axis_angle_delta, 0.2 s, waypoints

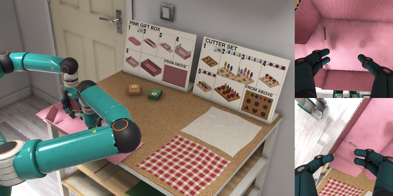R 453 -161 80, 11 8 -99, 78 61 13, 45, tips 0 -32 132, 12 30 131, -12 31 131. L 535 62 52, -1 1 -100, 1 -100 -1, 69, tips 0 44 143, 12 -42 144, -12 -42 144. Base. Camera -197 -973 897, 65 55 -53, 64 -76 0

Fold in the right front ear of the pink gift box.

right position: -0.8 -1.1 -0.4; rotation: 0.12 -0.09 -0.99 3.7; gripper: 4.5; thumb: 0.0 0.1 -0.2; index: 0.0 -0.2 -0.1; middle: 0.0 -0.2 -0.1
left position: -0.1 -0.1 -1.4; rotation: -0.81 -0.59 0.00 0.1; gripper: 6.9; thumb: 0.0 0.0 0.0; index: 0.0 0.0 0.0; middle: 0.0 0.0 0.0
base: 0.0 0.0 0.0
